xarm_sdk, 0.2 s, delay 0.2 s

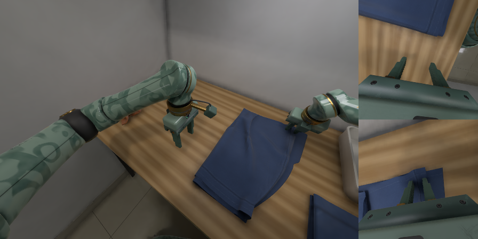R 611 -448 803, 30 -16 -94, -50 -86 -1, 23. L 451 22 891, -7 -13 -99, -86 50 -1, 60. Base. Head 7 47. Camera 195 9 1259, 67 8 -74, 12 -99 0
right.set_servo_cartesian([611.0, -448.4, 803.2, -179.2, -20.1, -30.6])
right.set_gripper_position(177)
left.set_servo_cartesian([451.2, 21.5, 891.3, -179.7, -8.4, -120.3])
left.set_gripper_position(464)
base.move(0.0, 0.0, 0.0)
head.move(6.9, 47.5)

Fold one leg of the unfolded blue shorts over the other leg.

right.set_servo_cartesian([610.5, -448.6, 802.9, -179.2, -20.1, -30.6])
right.set_gripper_position(108)
left.set_servo_cartesian([451.2, 21.6, 891.3, -179.7, -8.4, -120.3])
base.move(0.0, 0.1, 0.0)
